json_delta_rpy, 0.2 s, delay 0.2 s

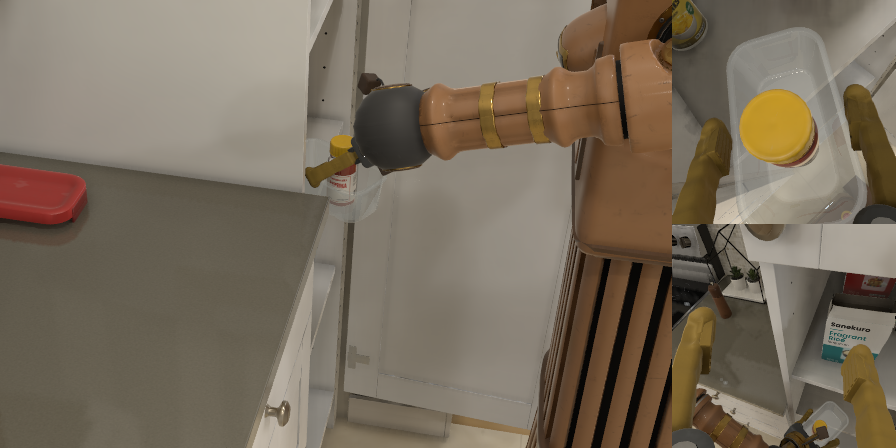R 394 -86 1377, 86 36 -35, 25 -91 -32, 100. L 460 -135 896, 64 -38 -67, -51 -86 0, 89. Camera 255 1247 1768, 12 -81 -58, -98 -18 4

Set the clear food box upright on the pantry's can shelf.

{"left": {"position": {"x": 37.0, "y": -0.9, "z": -5.2}, "rotation": {"roll": 0.0, "pitch": 0.1, "yaw": 4.3}, "grip": 0.76}}
